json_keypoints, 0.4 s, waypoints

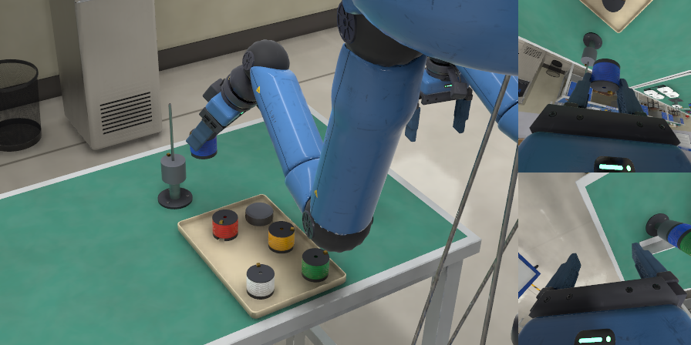R 522 -141 181, 0 0 -100, 0 100 0, 94. L 574 309 221, 45 37 -81, -64 77 0, 48. Base. Camera -735 646 1045, 79 -27 -56, -32 -95 1
{"right": {"points": [521.8, -140.8, 301.3, 521.7, -197.8, 181.3, 521.7, -83.8, 181.3]}, "left": {"points": [520.1, 264.0, 318.7, 551.9, 334.8, 221.0, 595.7, 282.8, 221.3]}, "base": [0.0, 0.0, 0.000]}

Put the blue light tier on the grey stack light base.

{"right": {"points": [521.6, -140.7, 301.3, 521.6, -197.7, 181.3, 521.6, -83.7, 181.3]}, "left": {"points": [568.7, 324.3, 368.8, 636.2, 357.8, 271.1, 640.4, 300.0, 271.3]}, "base": [0.1, 0.0, 0.000]}
